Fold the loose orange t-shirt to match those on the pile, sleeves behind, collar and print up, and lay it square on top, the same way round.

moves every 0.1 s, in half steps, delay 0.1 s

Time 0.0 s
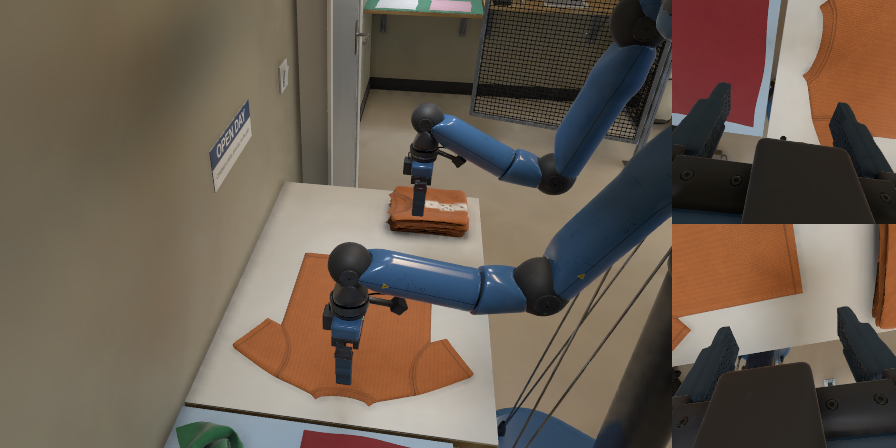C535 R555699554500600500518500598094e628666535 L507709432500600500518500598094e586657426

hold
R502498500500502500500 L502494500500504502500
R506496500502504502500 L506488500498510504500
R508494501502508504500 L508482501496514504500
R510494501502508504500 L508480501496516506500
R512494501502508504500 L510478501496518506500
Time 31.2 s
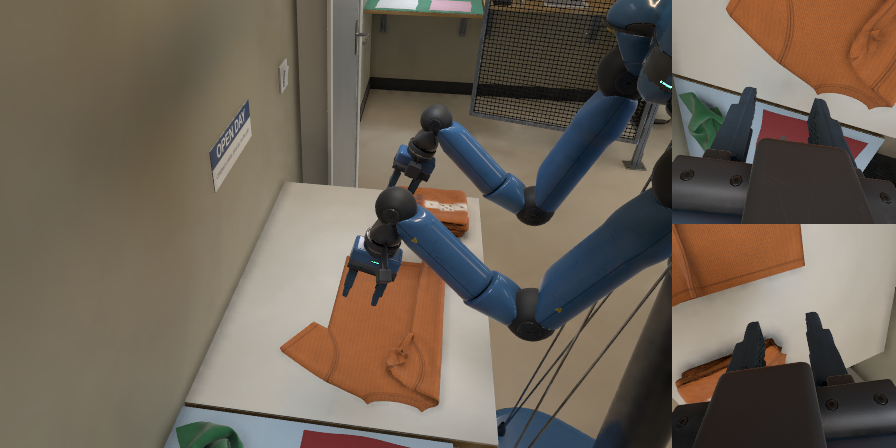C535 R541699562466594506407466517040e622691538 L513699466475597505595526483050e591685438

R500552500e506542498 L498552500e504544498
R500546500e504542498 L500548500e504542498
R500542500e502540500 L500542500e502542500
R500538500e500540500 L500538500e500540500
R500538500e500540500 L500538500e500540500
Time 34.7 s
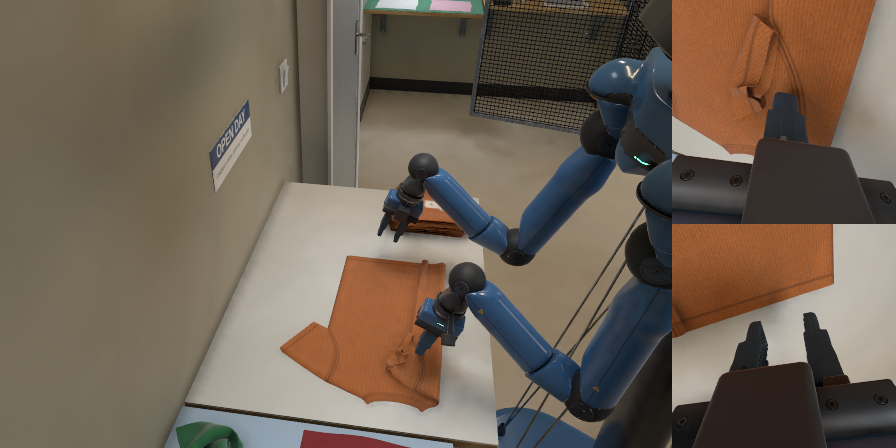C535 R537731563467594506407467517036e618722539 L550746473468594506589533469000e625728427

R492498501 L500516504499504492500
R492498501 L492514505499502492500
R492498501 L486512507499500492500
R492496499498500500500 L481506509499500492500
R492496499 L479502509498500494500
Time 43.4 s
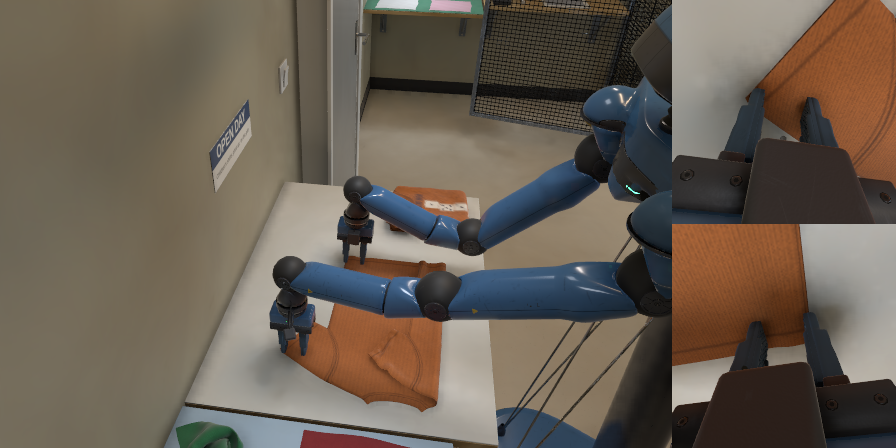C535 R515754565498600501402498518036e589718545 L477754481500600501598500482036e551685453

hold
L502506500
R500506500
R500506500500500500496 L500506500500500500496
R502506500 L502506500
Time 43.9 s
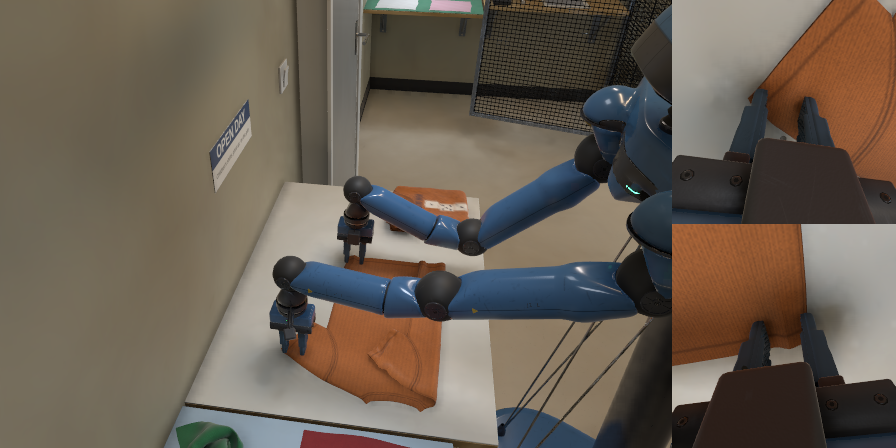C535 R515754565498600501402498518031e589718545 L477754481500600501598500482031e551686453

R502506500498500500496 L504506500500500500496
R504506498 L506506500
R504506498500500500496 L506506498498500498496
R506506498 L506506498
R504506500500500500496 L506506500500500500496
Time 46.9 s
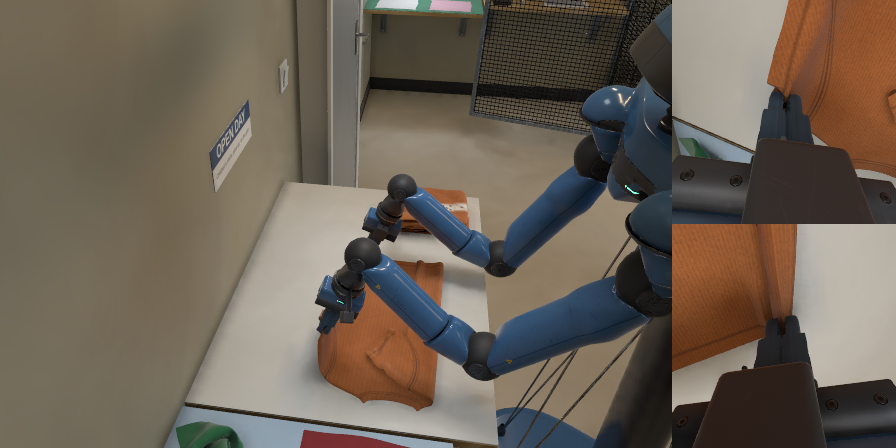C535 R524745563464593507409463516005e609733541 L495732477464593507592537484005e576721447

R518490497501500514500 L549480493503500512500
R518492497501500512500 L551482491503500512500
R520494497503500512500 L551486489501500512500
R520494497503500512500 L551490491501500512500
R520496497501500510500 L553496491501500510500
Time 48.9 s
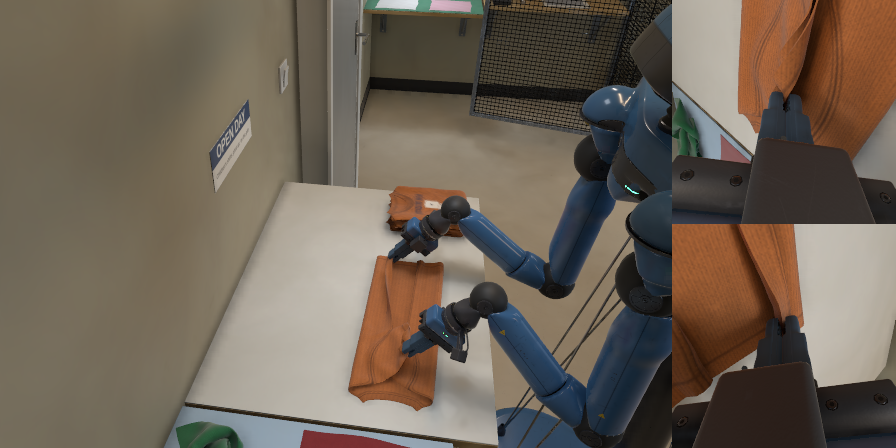C535 R541748560435575512426434513005e644743531 L541742469435575512574566487004e631743422

R502508500 L510526499500500502500
R502508500 L508524499
R502506500 L504514500
L502504500
hold
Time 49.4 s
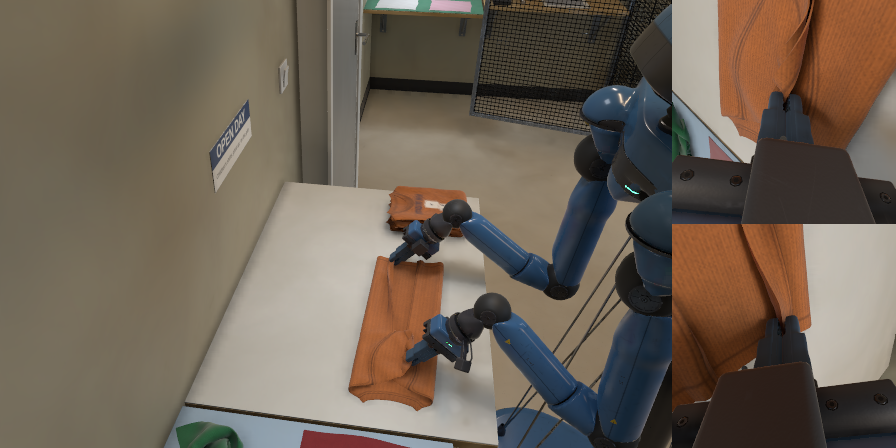C535 R541750560434575512427433513005e647743530 L543748469435575512573567487004e636742418

hold
L500500500
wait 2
L502498500
R502498500 L506498498
L510500499
R502498498 L512500499
L510498497
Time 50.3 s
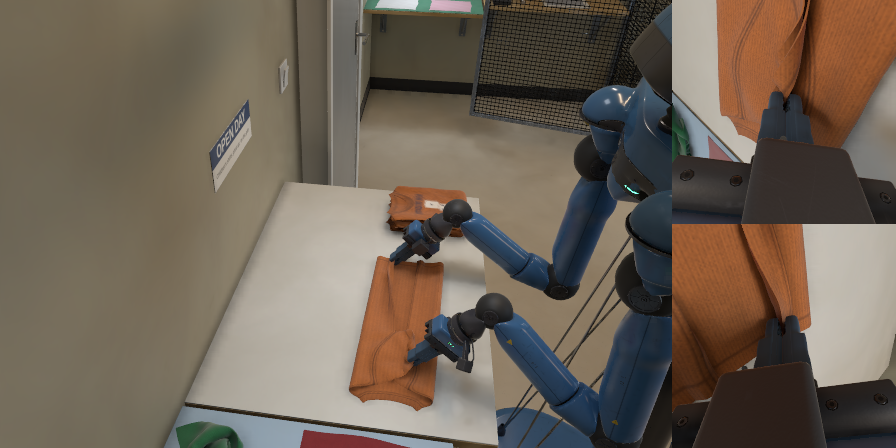C535 R541749560434575512427433513005e647743530 L544748469435575512574566487004e637742417

L508498497
hold
hold
hold
R502500500500500500514 L500500500500500502515
hold
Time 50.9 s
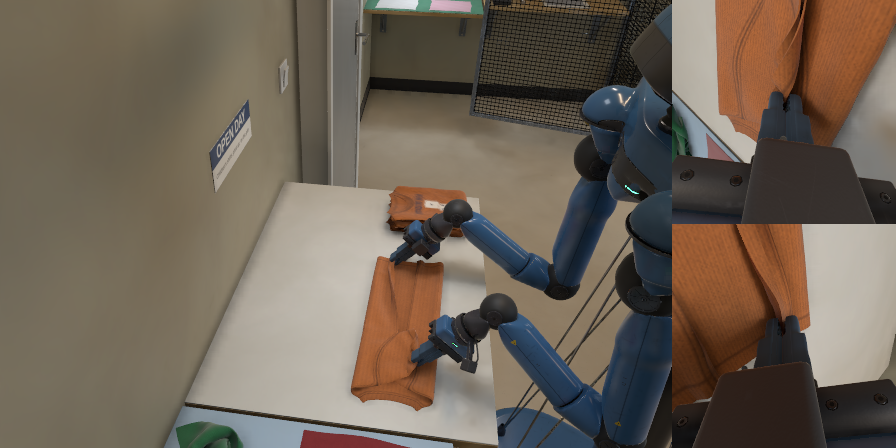C535 R542749560434575512427433513005e647743530 L546748468435575512573567487004e638742416

L500500500500500500500
hold
hold
hold
R500498500 L502498500
R504498500 L504496500
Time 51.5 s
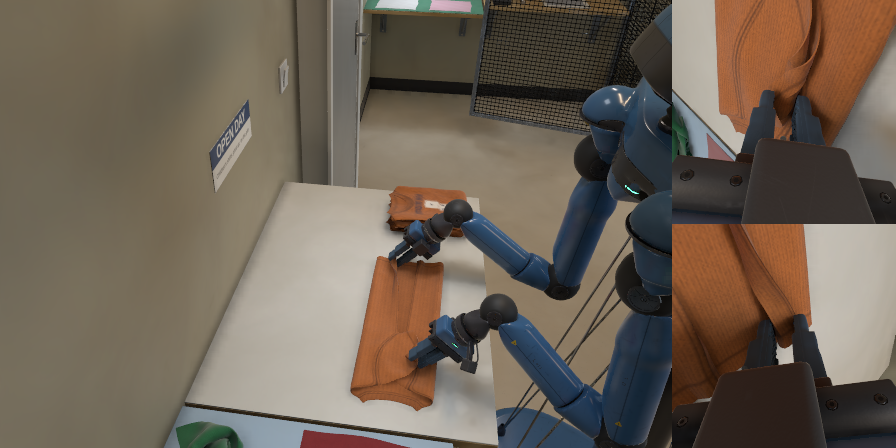C535 R542749560434575512427433513019e647743530 L546748468434574512573567487019e639742416

R508498499 L508496499
R510498499 L510496499
R512496497500500498500 L512496497500500498500
R516494497498500494500 L516496497500500496500
R520494497499500490500 L518494497498500494500
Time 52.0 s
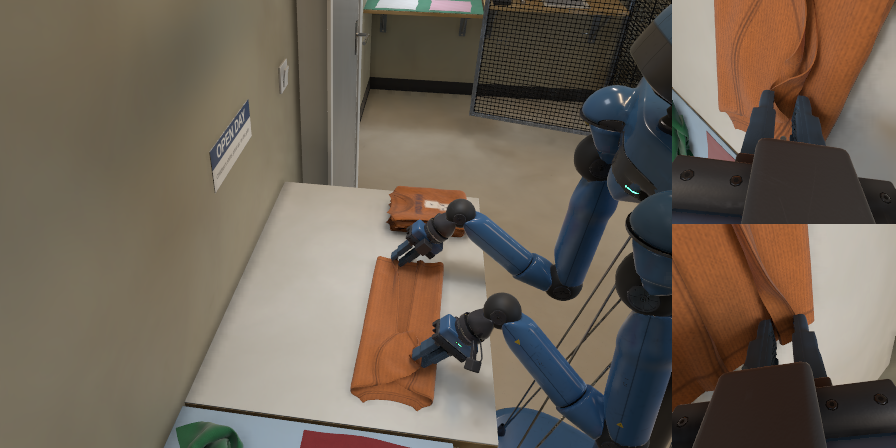C535 R544749560435575512426434513019e648743529 L548747468435575512574567487019e639742415

R522494497499500488500 L520494495499500492500
R524494496499500488500 L522494493498500494500
R524494496499500488500 L522494493498500494500
R518494495497500490500 L518496495499500492500
R512496497497500490500 L512496497499500492500
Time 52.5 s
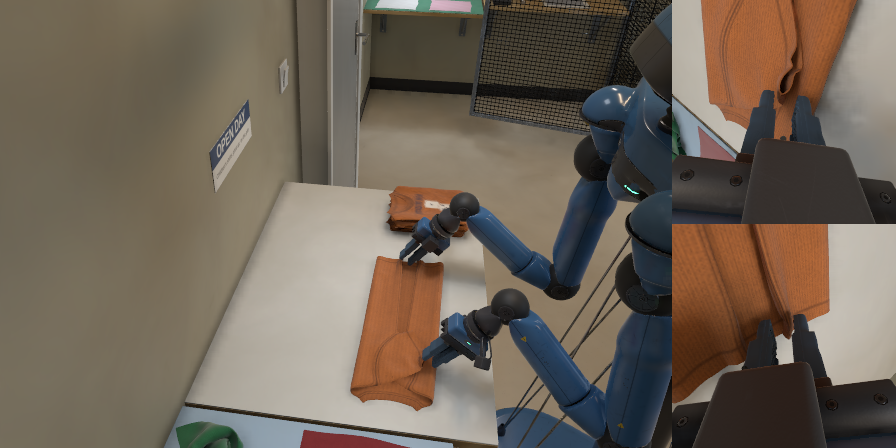C535 R550747559443582511420442514019e647743530 L554746467439579511577562486019e640742414

R508500499499500490500 L506498498
L502500500500500498500
hold
R500498500
hold
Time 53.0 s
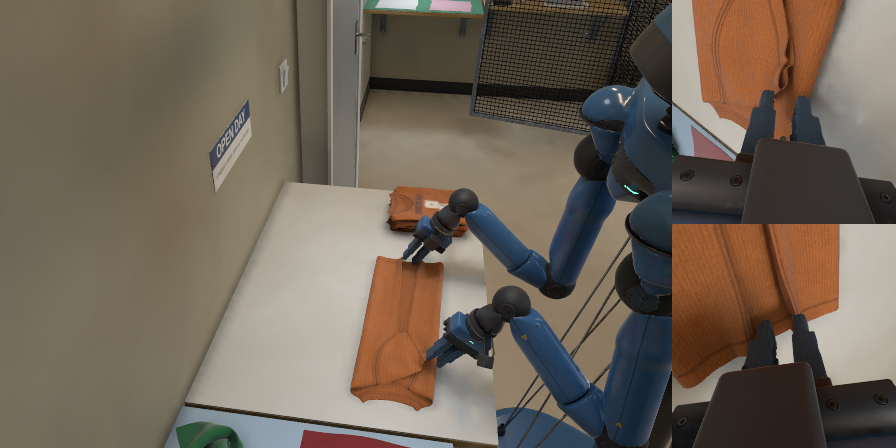C535 R552747558448585509416447515019e644743531 L556745466442581511580559486019e639742415

R500496500 L500496500
R500490500e502490500 L500488500e500490500
R500478500e502476500 L500478500e500476500
R502468500e502466498 L500468500e500466498
R502458500e500462500 L500458500e498462502
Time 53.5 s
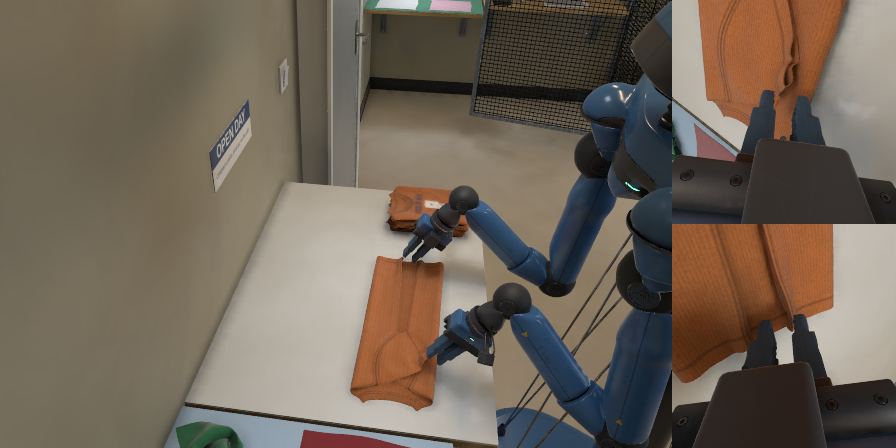C535 R552744558448585509416447515019e644740531 L556742466442581511580559486019e639740415

R500450500e494460502 L500448500e494460506
R500450500e494458502 L500450500e496460504
R500458500e500460500 L500458500e500460500
R500460500e502460500 L500462500e500460498
R500460500e500460500 L502460500e500460500
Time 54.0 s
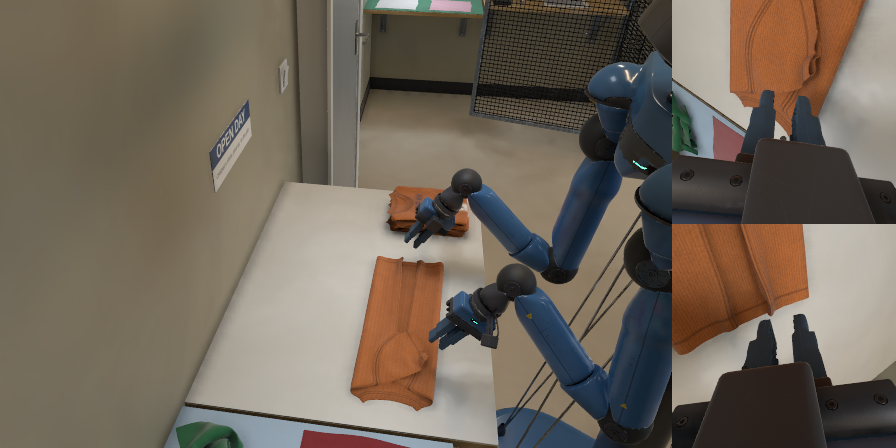C535 R552732558448585509416447515019e643729531 L556730466442581511580559486019e638729416

R500458500e500460500 L502458500e500460500
R500460500e502460500 L500460500e500460498
R500460500e502460500 L500460500e500460500
R500460500e500460500 L500460500e500460500
R500458500e500460500 L500458500e500460500
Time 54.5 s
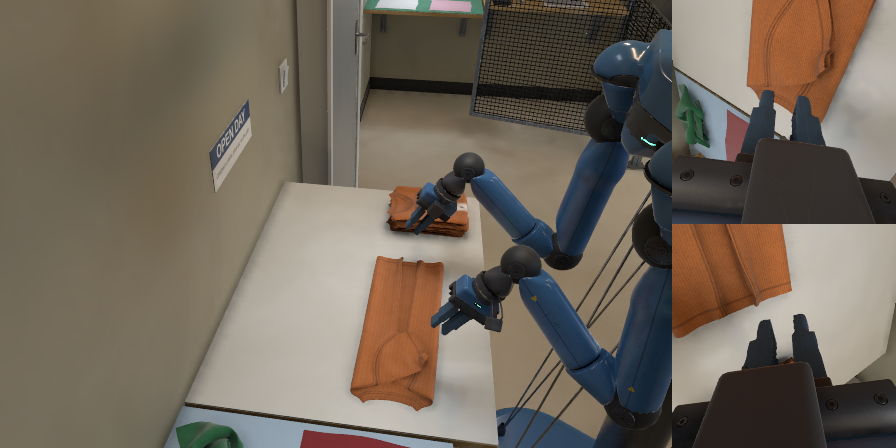C535 R552720558448585509416447515019e643718531 L556719466442581511580559486019e638717416

R500460500e502460500 L500460500e500460500
R500462500e502460500 L500462500e502460498
R500460500e502460500 L500460500e500460498
R500458500e500460500 L500458500e500460500
R500460500e502460500 L500460500e500460500
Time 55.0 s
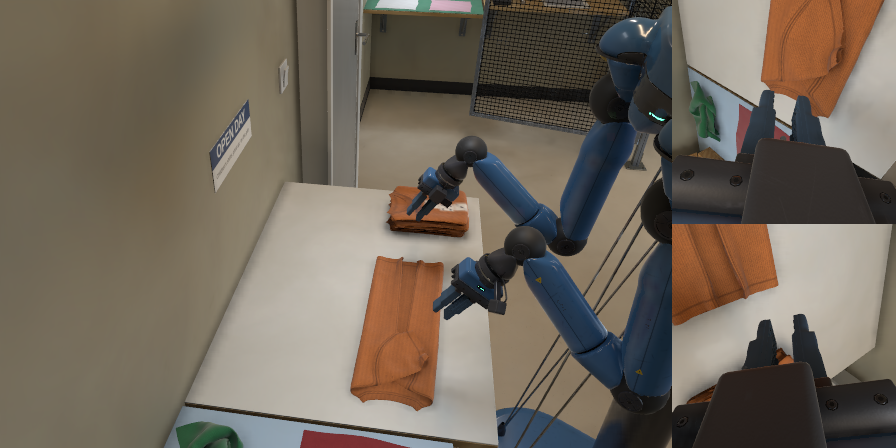C535 R552709558448585509416447515019e643707531 L556708466442581511580559486019e638706416

R500462500e502460498 L500462500e502460498
R500466500e506460498 L500466500e504458496
R500476500e508464497 L500476500e506462492
R502488500e506482498 L500488500e504480494
hold
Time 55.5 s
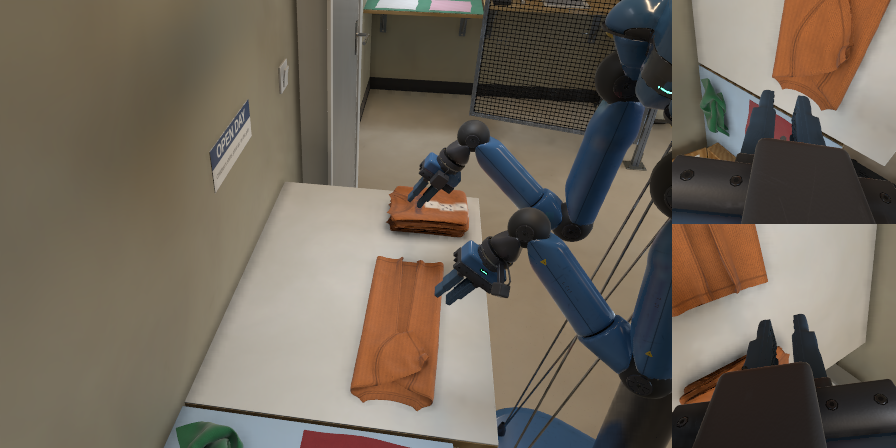C535 R552700558448585509416447515019e644696531 L556698466442581511580559486019e639695415

hold
R498498500 L500498500
hold
hold
R500492500 L500494500
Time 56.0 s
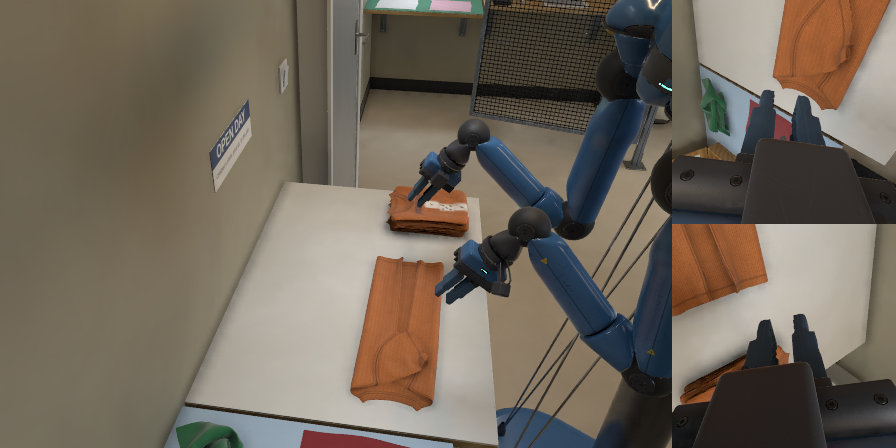C535 R552699558448585509416447515019e644695531 L556698466442581511580559486019e639695415

R500480500e500482500 L500480500e500482500
R500466500e502464498 L500464500e500464498
R502454500e500456500 L500454500e498456502
R502448498e494458502 L502448500e494460506
R500450500e496460502 L502450500e496460504
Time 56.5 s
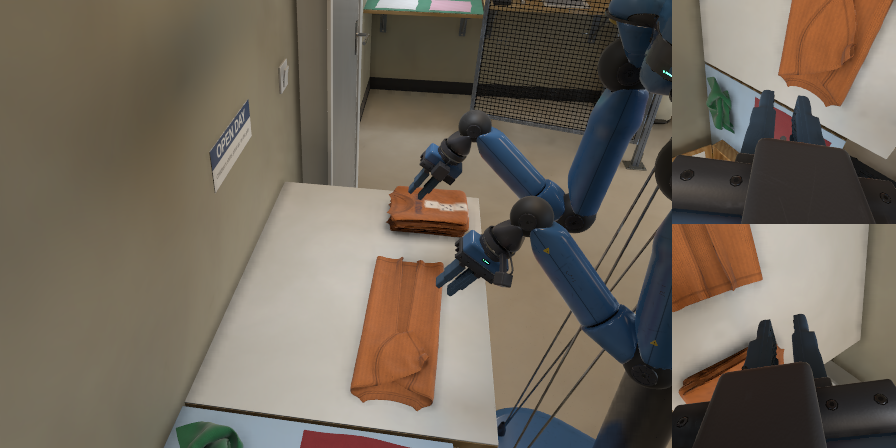C535 R552692558448585509416447515019e644689531 L556691466442581511580559486019e638688416

R500460500e500460500 L500460500e500460500
R500462500e502460500 L500462500e502460500
R500464500e504460498 L500464500e502460498
R500474500e508462497 L500474500e508462493
hold
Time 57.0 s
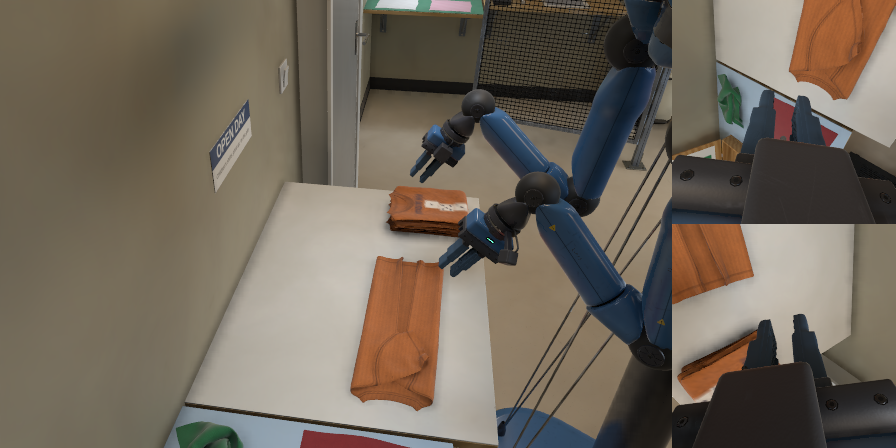C535 R552680558448585509416447515019e644678531 L556679466442581511580559486019e638677416

hold
hold
hold
hold
R502502496496508500503 L498502498502492494500
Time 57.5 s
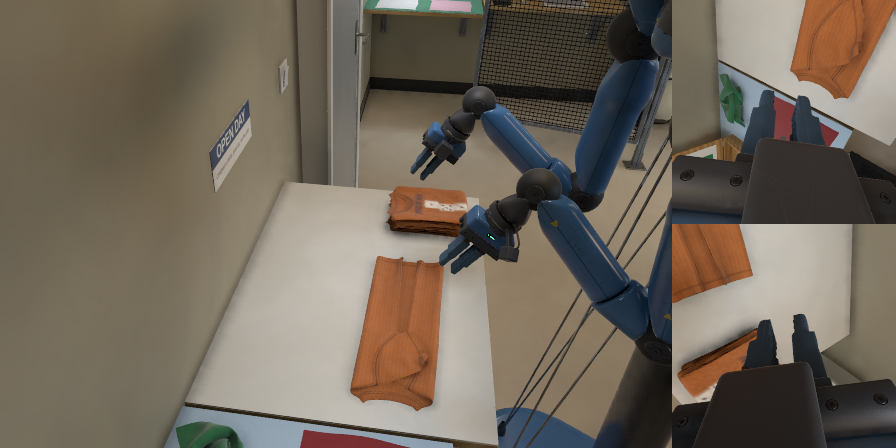C535 R552679558448585509416447515019e645675531 L556678466442581511580559486019e639674415

R505504490492516499504 L494504496505484490503
R505510484490518497500 L490508495507482488500
R507516478490518497506 L484514493507480486505
R510522471490518497500 L481520489505480486500
R512526465490518497500 L477522489505482488500
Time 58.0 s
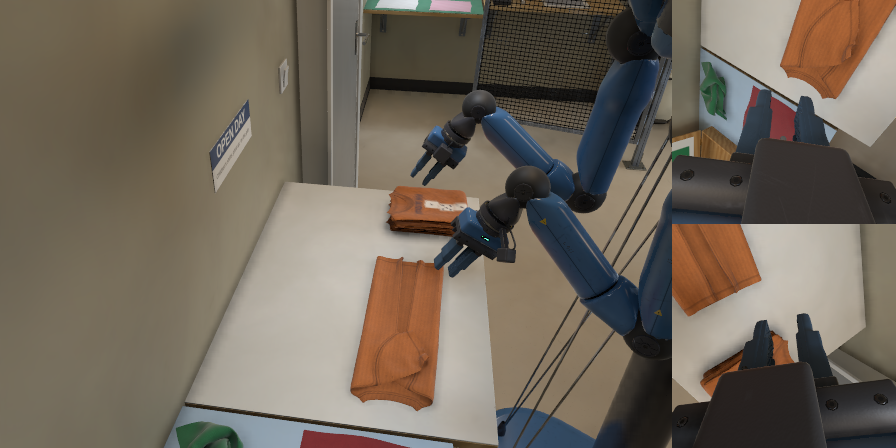C535 R553682555450586510419450529025e646675530 L553680465449585507586552499024e635675419

R513528459488516497500 L475526486505482488500
R515532455490516499505 L471528484507480488504
R515534451490518499500 L469532484507480488500
R515536447490518497500 L467534484505482488500
R516538445490516497500 L465536484505482486500
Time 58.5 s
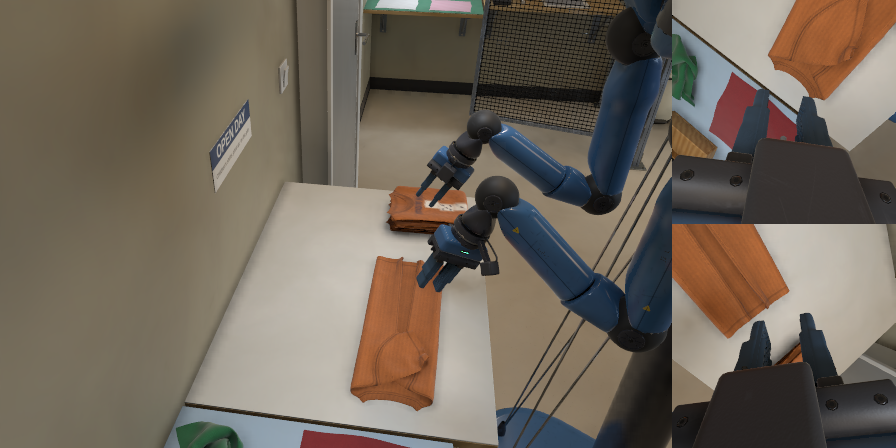C535 R557690543454588510424455547030e655675528 L546688461458591504590541518028e629675424

R514540445488516497504 L465536484507482488504
R514538445488518497500 L465538484507482488500
R514538443490518497500 L465538484505480488500
R512538445490518499500 L467538484505480488500
R509536446488516499504 L469538486507482488504
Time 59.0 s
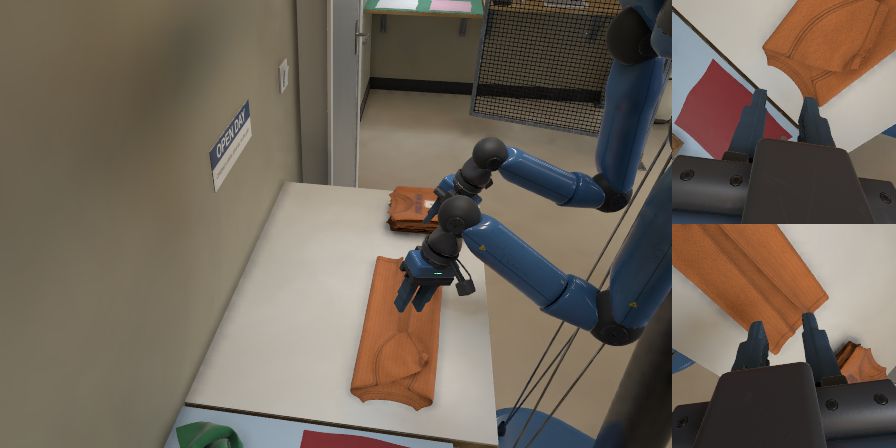C535 R561701528458590509433462564034e661675530 L536699457469595502589528536032e621675427

R505532448488516497500 L471538488507482488500
R503530450490518497500 L473538490505482488500
R501528450490516497500 L476534492505482488500
R499528450490514497500 L478532495505482488500
R497530446490516499500 L482534495503480488500
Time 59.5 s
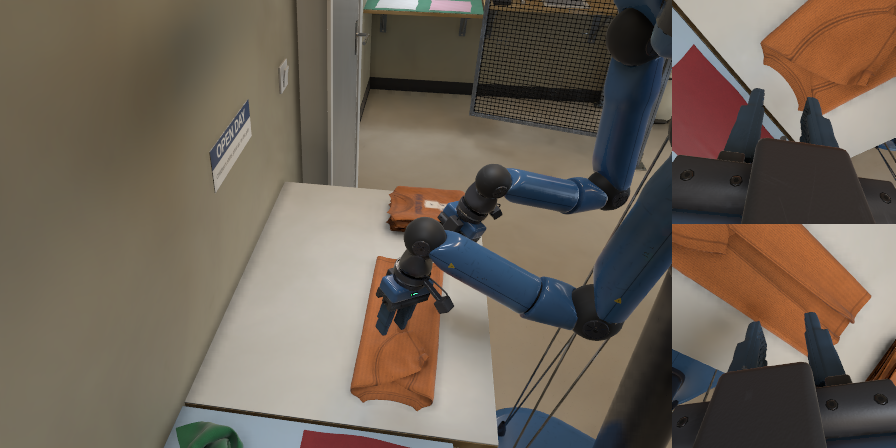C535 R562710513460592508444470577038e659675532 L528709454480598503584515553036e613673429

R498532442490516499500 L484534497499480490500
R498532440490514499500 L484536497497482490500
R498530438488514499500 L484538497497482490500
R496530436488516497500 L484540497497482492500
R496532436490516497500 L486540499499482492500
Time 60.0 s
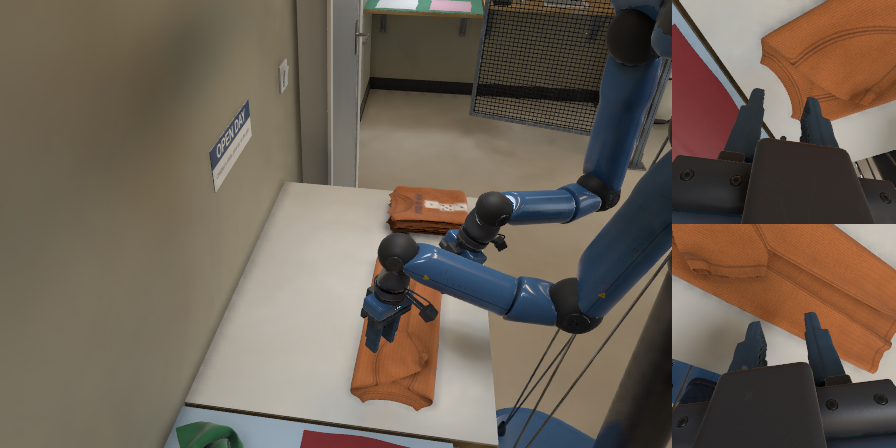C535 R561719497462592505457477587038e654675531 L523720453491600499574507567036e605671431

R494530435490514499500 L486540499499482490500
R496530438490514499500 L486540497497482490500
R496528442490516497500 L486538497497482490500
R495526446490516497500 L488536499497480492500
R497522450490514499500 L490532499497480492500
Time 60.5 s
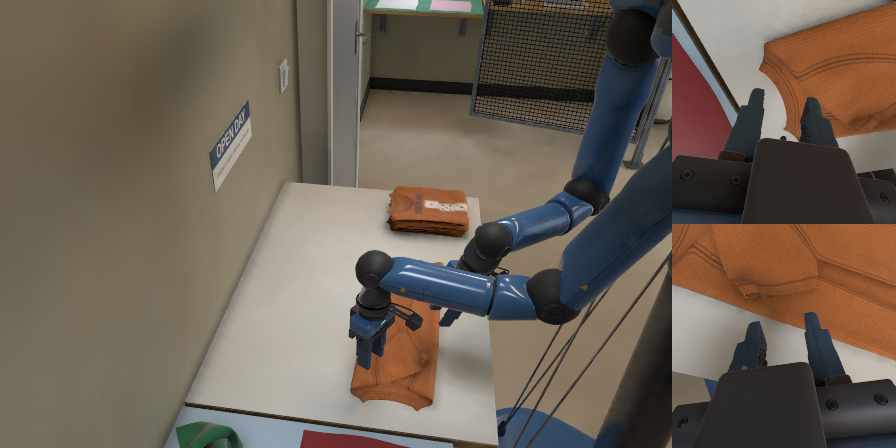C535 R560728480464593503471486595038e645675526 L519731452501600496561503579036e595668433

R497520456490514499500 L490530499497482490500
R496516462490516497500 L492524499499482490500
R498514470490516497500 L494520500499482490500
R499510478490514499500 L496514500497482490500
R499504486490514499500 L496508500497482492500
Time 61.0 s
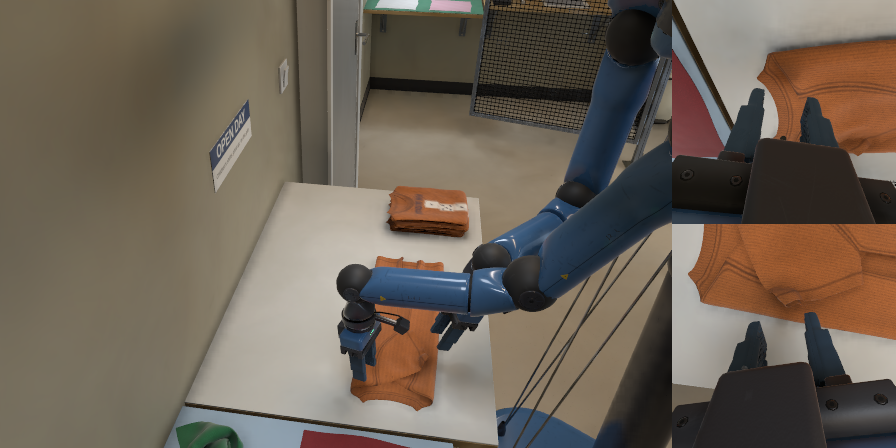C535 R558734468466594500485495599038e639674520 L517739452512599494546500589036e585662435

hold
R500500500498502500500 L500498500500498498500
L502498500
hold
hold
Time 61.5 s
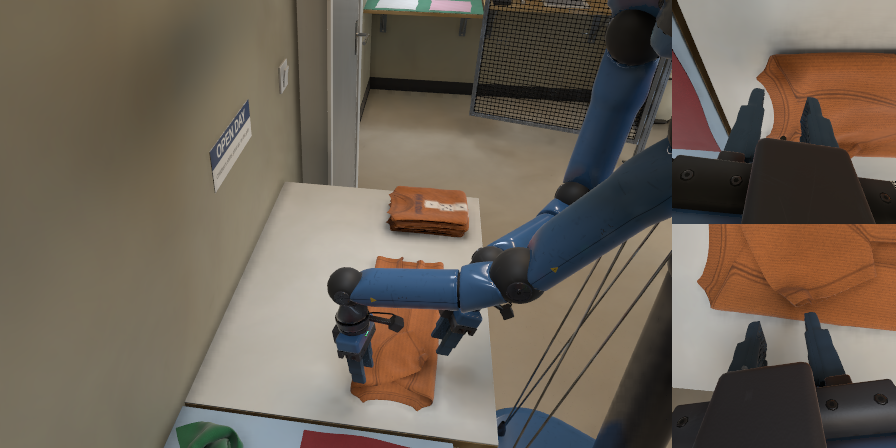C535 R558734467466594497492500600038e639674520 L516740452516598494538500592036e580659436

hold
R498500496500502500500 L500502502502496500500
R497502492502504500500 L500506502502494500500
R495506488502504502500 L500510502502494500500
R491510481502504502500 L502514502504494498503
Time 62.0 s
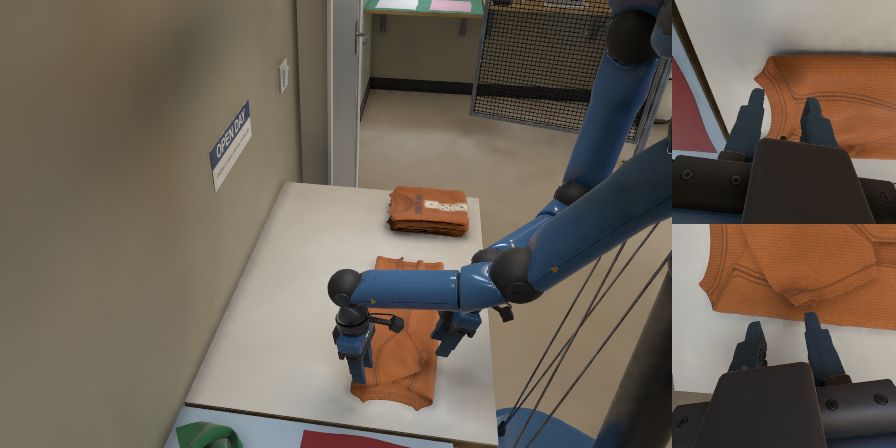C535 R558735465466594499493499600038e638674519 L516741452516599495536499593036e580659436

R488512475502504502500 L502518504504494498500
R486514473502504502500 L502520504502494500500
R484518471502506502500 L502520504502494500500
R484518469 L502518504504494500500
R484518469502504502500 L502516504504492500500
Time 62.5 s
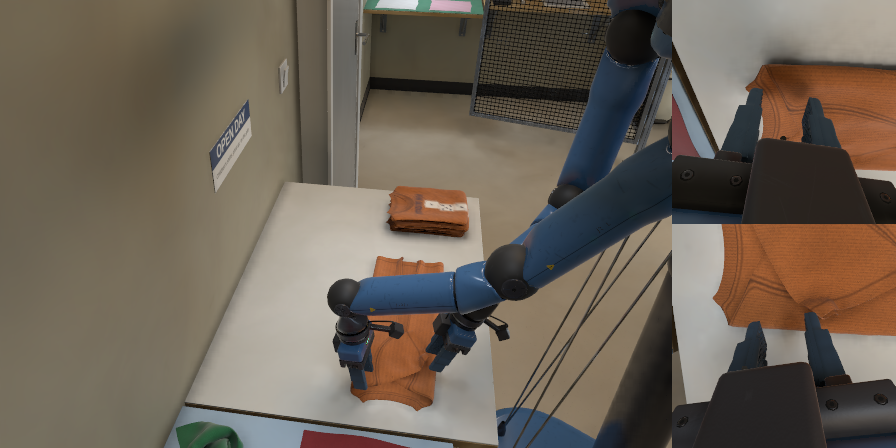C535 R554739458464593502498497600038e632672513 L516747454518598499530496595039e578657436

R484518471502504502500 L502514502504494498500
R484518473502504502500 L500512500
R488518475502504500500 L500510502500498500500
R489518479502504502500 L502508502
R489516485502504502500 L500508500
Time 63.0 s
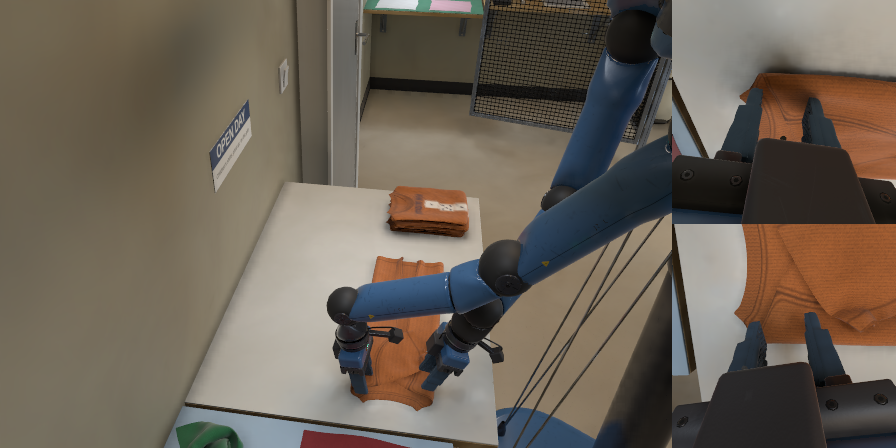C535 R549745451463593506502494600038e625668504 L517751454518598502526493596039e575655436

R493516490 L500508500
R495516492 L500506500
R494518494 L500506500
R494518494 L500508500
R496518496 L500506500500500500497
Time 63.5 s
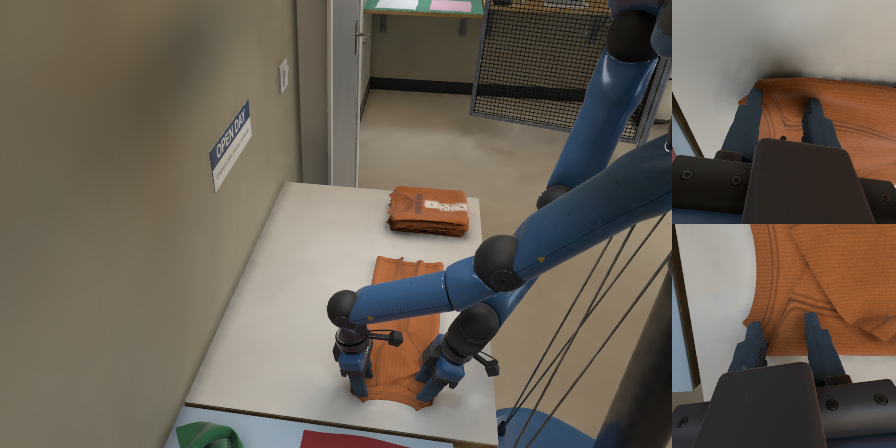C535 R547750448462592507504494600038e620665498 L517753454518598502526494596039e572653437

R496516496 L502504500500500500496
R496512498 L502506500500500500509
R496506498
R498506500
hold
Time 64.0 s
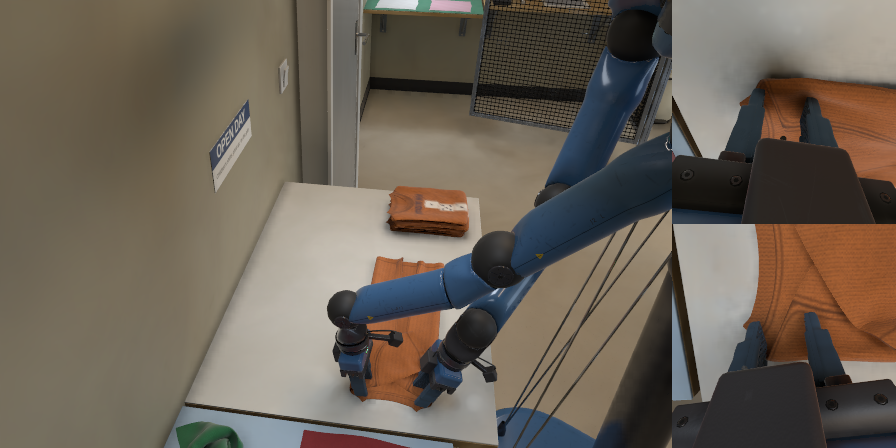C535 R546752447462592507504494600038e617662495 L517753454518598501526494596036e571652437

hold
hold
hold
R500506502500500500496 L502506500502502500496
R500506504502500500492 L502506500502502500491
L504506502500500498490
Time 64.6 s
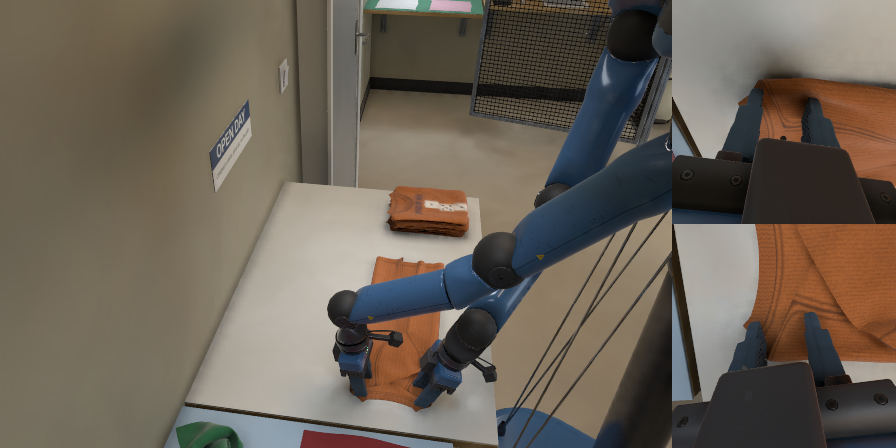C535 R546752447462592507504494600038e617662495 L516753454517598502527494596038e571652437

R500506506502500498490
R499506508 L504506504502500498500
R499506508502500500495 L504506504502500498494
R501506508 L504506502502500498500
R501506508502500498497 L504506502502500500497
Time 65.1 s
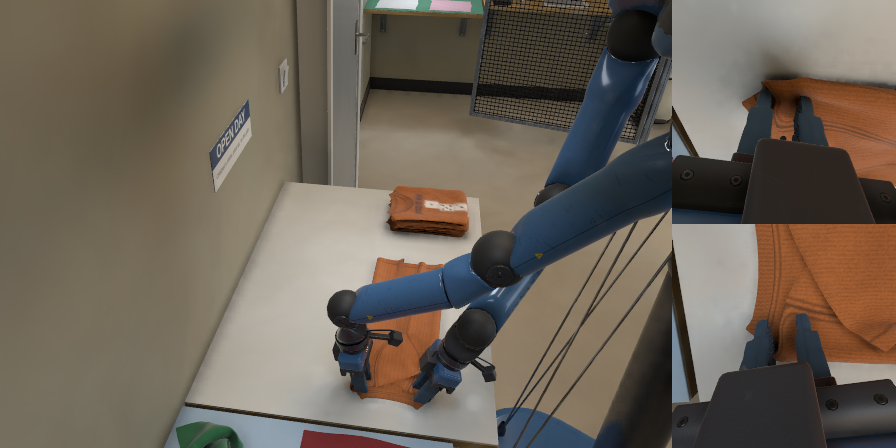C535 R546752448462592508504493600023e617662495 L517753455518598502527493596023e571651438

L506506504
R502506506502500498496 L506506504502500498495
R501506508 L504504504
R499506508502500500495 L504504502502500498496
R501506508 L504506502
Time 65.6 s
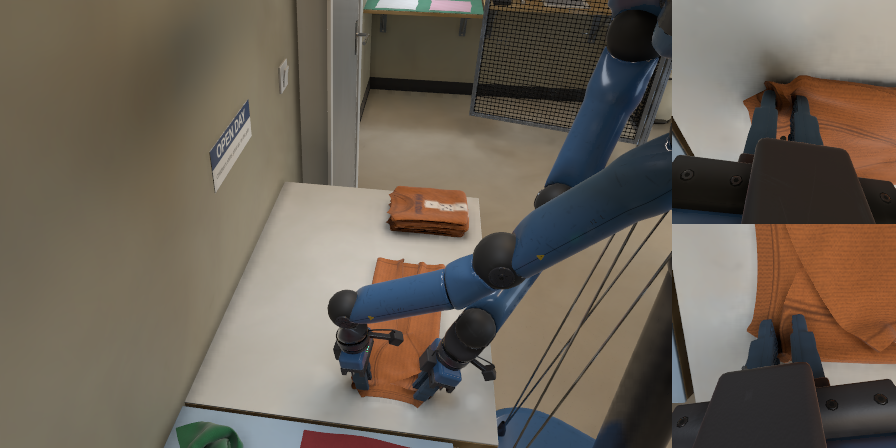C535 R546752449462592509503492600013e617662495 L517753456518598504527491596013e572652438

R501506508502500498494 L504506502502500500493
R501506508502500498494 L504504504502500498493
R501506508 L504506502
L504506504
R501506508502502498500
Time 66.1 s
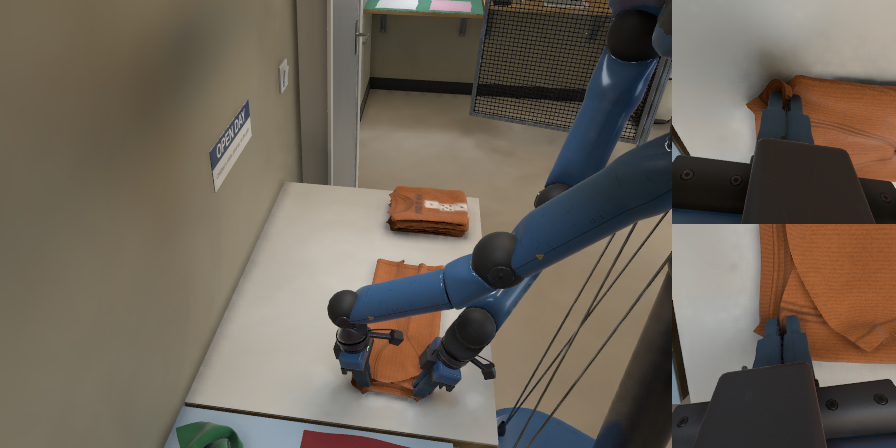C535 R546752450462592510503491600006e617663496 L517753457519598506527490596005e571652438

hold
hold
hold
R501500510500498500500 L504500504500498500500
R503494514500496498500 L504492506502496500500
R505486522502492498500 L503484510502492498500
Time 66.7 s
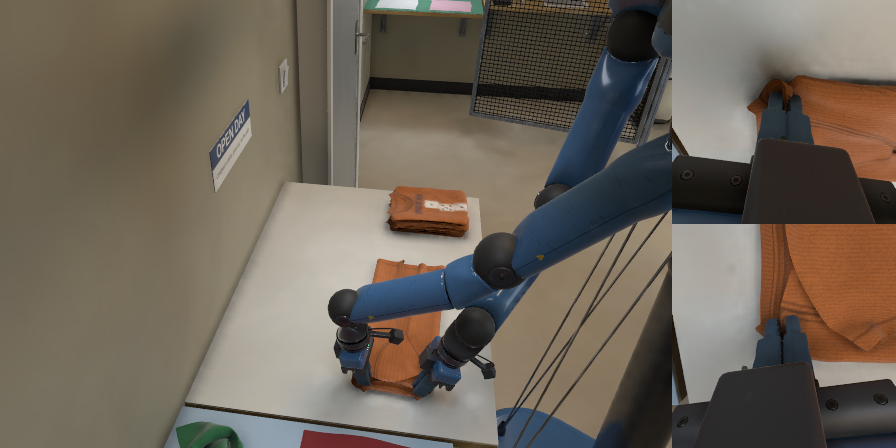C535 R546752451462592511503490599006e618663497 L518753458518598506526490596005e573653438

R506480528502490500500 L505478514500490498500
R506476532500488500490 L505472520500488500500
R506472538500486500500 L507470522500484500500
R507468543502486500500 L506466524502484500500
R507466543502486500500 L506466524502484500500
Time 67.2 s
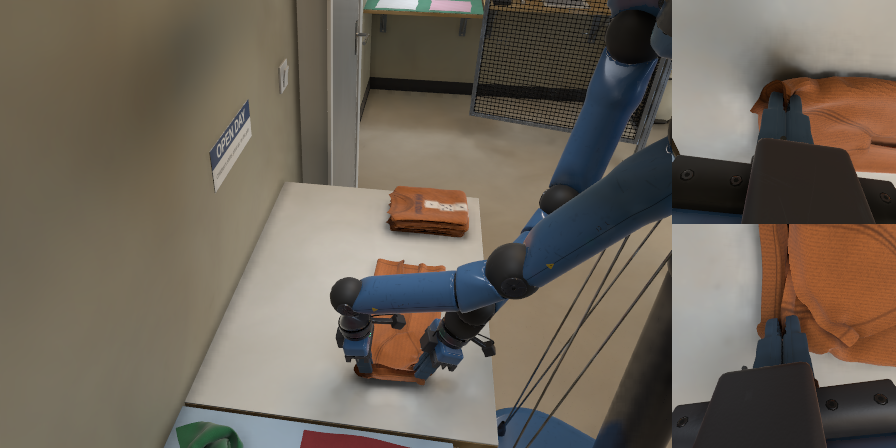C535 R548746459462592507493490599006e626669507 L519746462518598508516489598004e579658437

R505464544502486502500 L504464524502484500500
R505464544502486502500 L504464526502484500500
R505464544504486500500 L508462529502484500500
R505460544504486500500 L508458531502484500500
R507454549506486500500 L506454530504484500500
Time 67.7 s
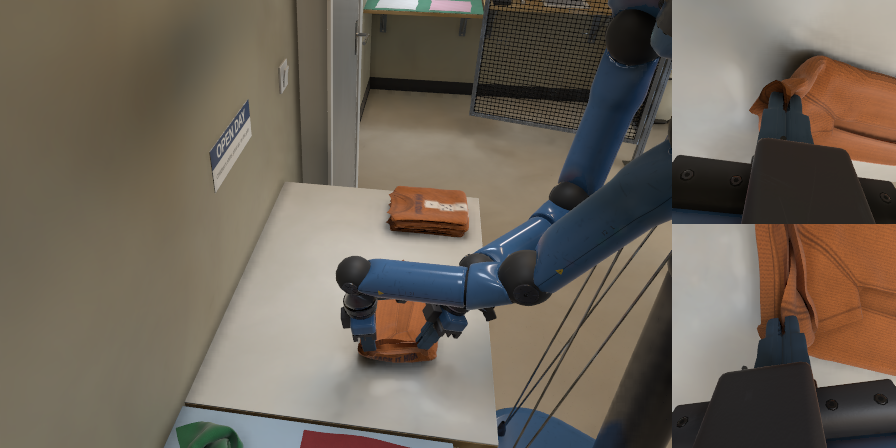C535 R549736471461592503480488597004e635673518 L520736469516598513500487599004e585662438

R507454549506486500500 L506456530506486498500
R504472530 L505472520504490498500
hold
L500500500500500500500
hold
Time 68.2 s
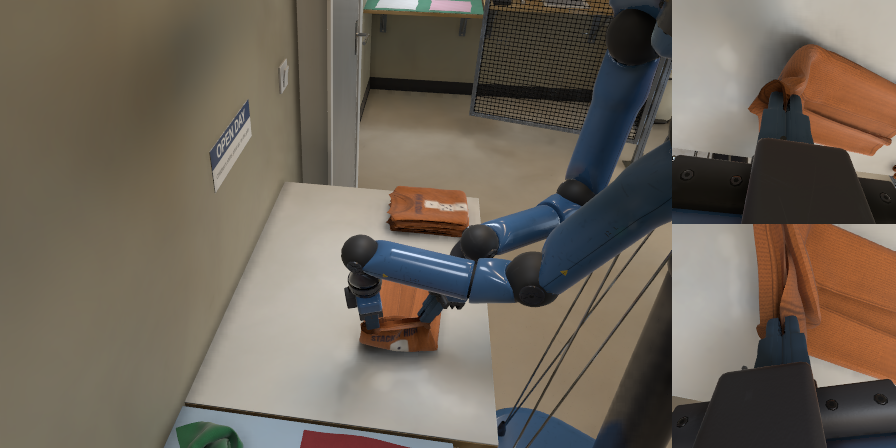C535 R551728480460592502471485595004e640675523 L522727475515597517490484598004e588663438

hold
hold
hold
R500496504502498500500 L502496504
R500476524504492500500 L503476516504492500500
